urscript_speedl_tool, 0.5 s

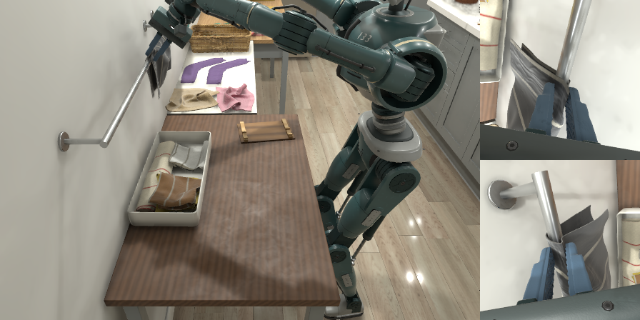R -252 385 1254, -65 76 0, 76 65 0, 15. L -256 383 1012, -65 76 -1, -76 -65 0, 15. Base. Camera 819, -1 61 80, 100 2 0

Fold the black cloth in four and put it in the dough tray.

speedl(in_tool([0.000, -0.001, -0.009, 0.00, 0.00, 0.00]), a=5) # right
rq_move(237) # right
speedl(in_tool([0.000, 0.000, -0.008, 0.00, 0.00, 0.00]), a=5) # left
rq_move(230) # left
set_base([0.000, 0.000, 0.000])
